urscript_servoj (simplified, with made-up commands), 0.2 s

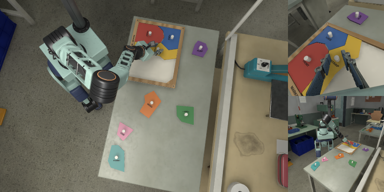R joints 0 62 50 140 2 -31 111, 220 421 48, 1 72 -70, 100 -1 0, 39. Torso joints 376. Camera 570 21 1164, -15 13 -98, 63 78 1
servoj([-0.0049, 1.0754, 0.8731, 2.4403, 0.0277, -0.5439, 1.9297])
rq_move(183)
set_torso([0.376])

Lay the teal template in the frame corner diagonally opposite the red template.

servoj([0.0699, 1.0078, 0.9161, 2.4694, 0.0351, -0.4836, 1.9393])
